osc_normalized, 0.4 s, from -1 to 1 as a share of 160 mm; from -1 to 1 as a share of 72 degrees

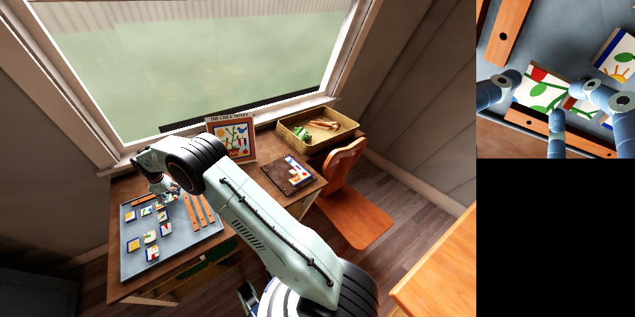R 546 278 48, 0 0 -100, 1 100 0, 44, tips 0 -45 146, 19 12 148, -18 12 148. Base. Camera 45 172 717, 61 -33 -72, -48 -88 0

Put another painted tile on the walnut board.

[-0.014, -0.077, 0.012, 0.000, 0.000, 0.000, 0.59, 0.000, 0.000, 0.000, 0.000, 0.000, 0.000, 0.000, 0.000, 0.000, 0.000, 0.000, 0.000]
